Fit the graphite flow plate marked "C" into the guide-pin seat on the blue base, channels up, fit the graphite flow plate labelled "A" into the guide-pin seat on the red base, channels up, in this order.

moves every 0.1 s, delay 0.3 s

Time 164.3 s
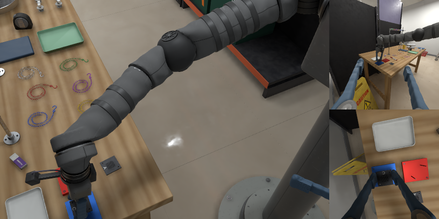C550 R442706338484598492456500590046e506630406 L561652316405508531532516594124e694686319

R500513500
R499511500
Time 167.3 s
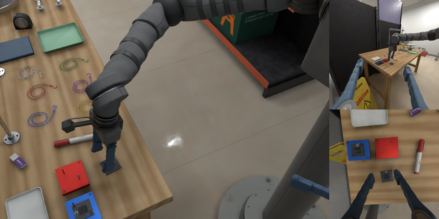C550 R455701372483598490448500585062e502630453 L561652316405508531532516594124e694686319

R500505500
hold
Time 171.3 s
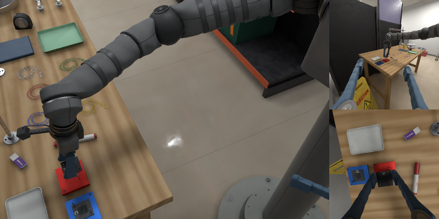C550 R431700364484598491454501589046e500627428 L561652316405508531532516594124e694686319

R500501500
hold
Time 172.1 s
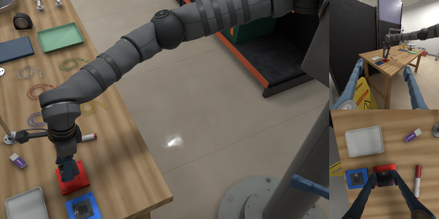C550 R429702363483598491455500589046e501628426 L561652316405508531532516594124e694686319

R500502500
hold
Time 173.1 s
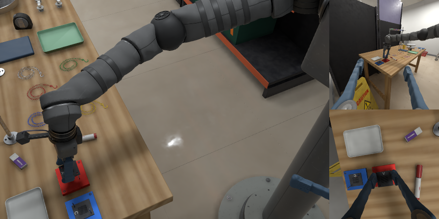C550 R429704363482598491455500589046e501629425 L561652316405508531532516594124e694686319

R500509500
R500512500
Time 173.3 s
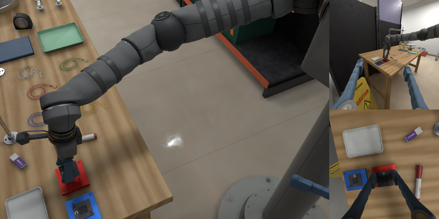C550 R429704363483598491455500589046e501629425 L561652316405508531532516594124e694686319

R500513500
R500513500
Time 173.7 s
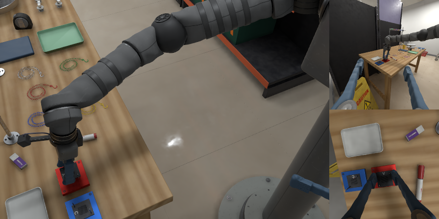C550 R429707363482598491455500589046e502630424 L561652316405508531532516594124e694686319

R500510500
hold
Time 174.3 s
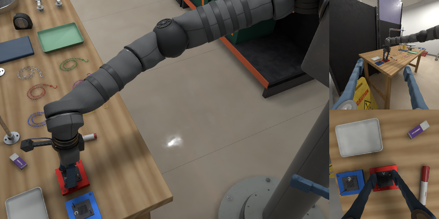C550 R429712363482598491455500589046e503632422 L561652316405508531532516594124e694686319

hold
hold
R499503502
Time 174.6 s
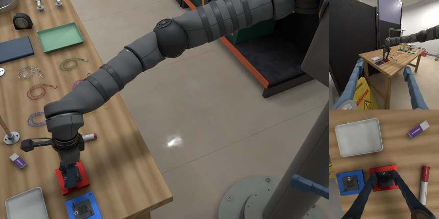C550 R429712363482598491455500589046e503632422 L561652316405508531532516594124e694686319

hold
R498501504
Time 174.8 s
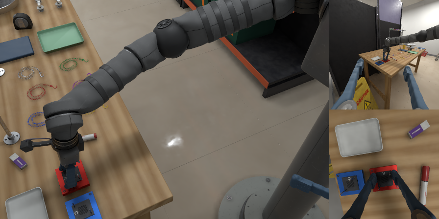C550 R429712363483598491455501589054e503632421 L561652316405508531532516594124e694686319

R499491503
R499479503
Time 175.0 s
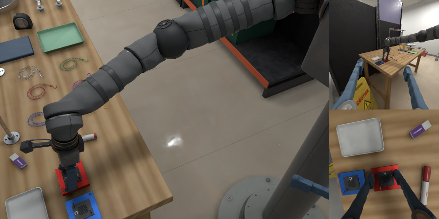C550 R429712362483598491455501589061e503632421 L561652316405508531532516594124e694686319

R501462501
R503453501499499501500
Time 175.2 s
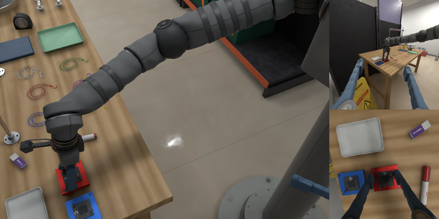C550 R429712363483598491455500589062e503632421 L561652316405508531532516594124e694686319

R508450504497500506500
R514452507495500511500e496493560
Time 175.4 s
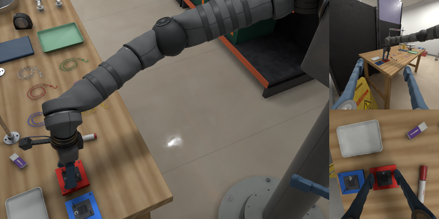C550 R429709363483598491456500590062e502631423 L561652316405508531532516594124e693686319

R520454509493500515500
R523456511492500517500
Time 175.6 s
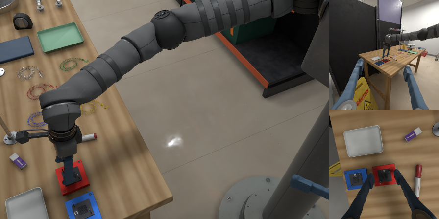C550 R429701363482598491455500589062e501628426 L561652316405508531532516594124e694686319

R522460510492500516500
R519468508493500513500
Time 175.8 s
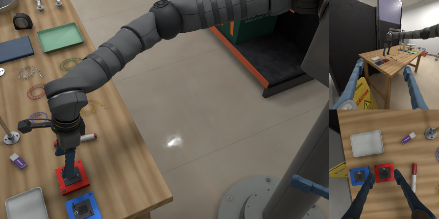C550 R431694364476596488455500589062e500626434 L561652316405508531532516594124e694686319

R513479505495499509500
hold
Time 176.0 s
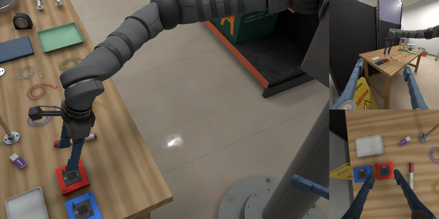C550 R435687366467593484455499590062e500626445 L561652316405508531532516594124e694686319

R503495501
R501499500500500500500
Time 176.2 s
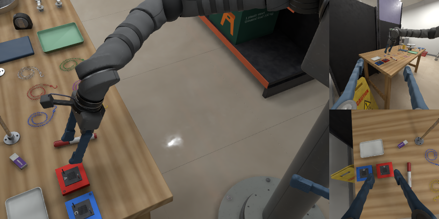C550 R438682367460589481456499590062e501626454 L561652316405508531532516594124e694686319

hold
R500500500
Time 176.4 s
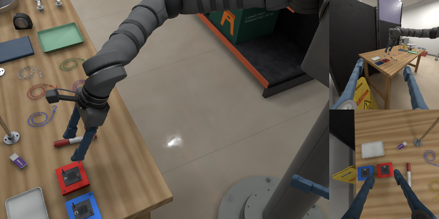C550 R439680368457588479455499589062e502625457 L561652316405508531532516594124e694686319

hold
hold
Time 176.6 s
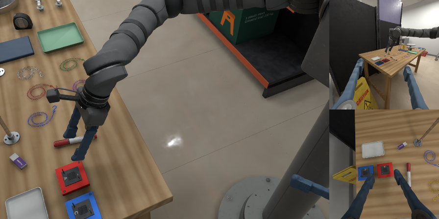C550 R439680368457588479455499589062e502625457 L561652316405508531532516594124e694686319

hold
hold
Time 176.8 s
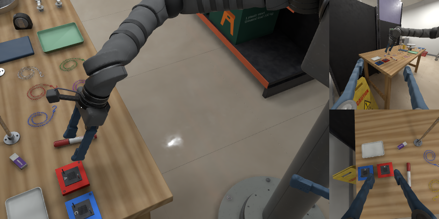C550 R439680368458588479455499589062e502625457 L561652316405508531532516594124e694686319

hold
hold
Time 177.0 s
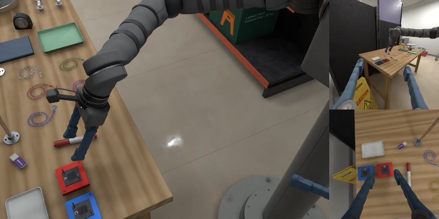C550 R439680368458588479455499589062e502625457 L561652316405508531532516594124e694686319

hold
hold
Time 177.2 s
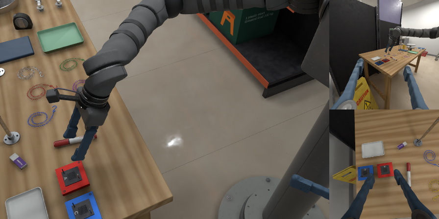C550 R439680368458588479455499589062e502625457 L561652316405508531532516594124e694686319

done
